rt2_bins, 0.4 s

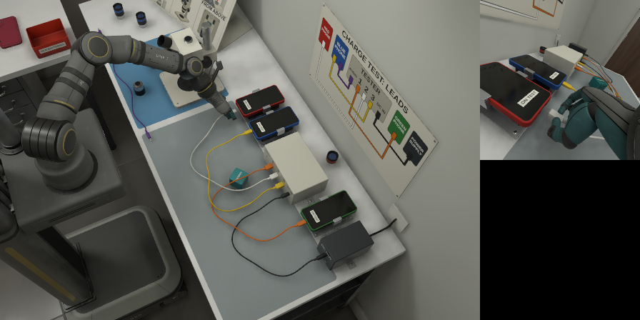R 583 80 40, 41 4 -91, 3 -100 -3, 2, tips 16 29 90, 16 50 91, 6 38 52. Base. Camera 216 -747 1300, 22 45 -87, 90 -43 0

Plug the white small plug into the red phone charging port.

0 131 127 128 128 128 128 255 128 128 128 128 128 128 128 128 128 128 128 128
